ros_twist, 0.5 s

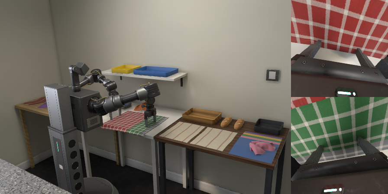R 467 -370 814, 0 0 -100, 99 11 0, 110. L 418 1 814, 0 -1 -100, -99 -11 0, 110. Base. Camera -1051 -1691 1645, 71 64 -29, 65 -75 -6

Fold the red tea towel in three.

right_twist: {linear: {x: 0.001, y: -0.021, z: 0.001}, angular: {x: 0.00, y: 0.00, z: 0.00}}
right_gripper: {position: 0.110}
left_twist: {linear: {x: -0.027, y: 0.042, z: 0.000}, angular: {x: 0.00, y: 0.00, z: 0.00}}
left_gripper: {position: 0.110}
cmd_vel: {linear: {x: 0.000, y: 0.000}, angular: {z: 0.000}}
